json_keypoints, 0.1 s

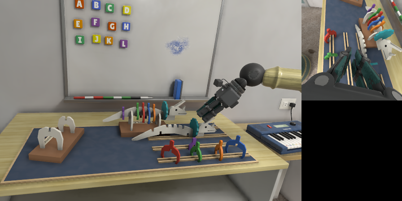R 750 -307 167, 40 50 -77, 79 -62 0, 13. Base. Camera 186 316 485, 79 -51 -33, -52 -85 8
{"arm": {"points": [702.5, -366.6, 259.1, 737.0, -296.5, 166.6, 762.9, -316.8, 166.7]}, "base": [0.0, 0.0, 0.000]}

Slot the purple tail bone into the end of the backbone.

{"arm": {"points": [708.3, -367.0, 246.3, 729.9, -292.1, 153.6, 758.8, -307.8, 153.4]}}
